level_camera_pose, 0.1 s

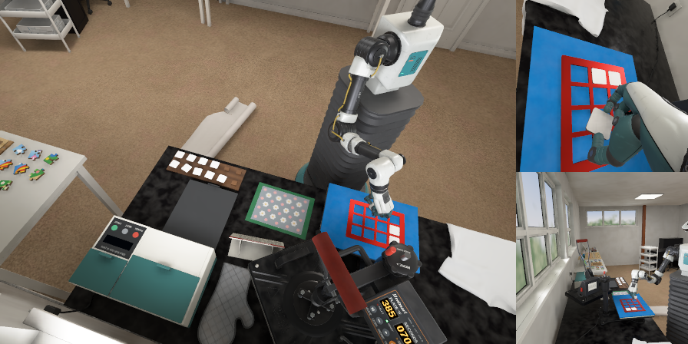R 512 966 490, -13 98 12, 61 17 -77, 22, tips 17 21 107, 17 71 108, 6 45 64, -10 42 57, -22 41 52. Base. Camera 1124, 4 83 56, 100 -4 0
R628742372487598512561517423022t500500500i500500500m500500500r500500500l500500500 B500500500

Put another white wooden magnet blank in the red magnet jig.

R636743370490599508574513434007t500504499i501496499r500499500l501500501
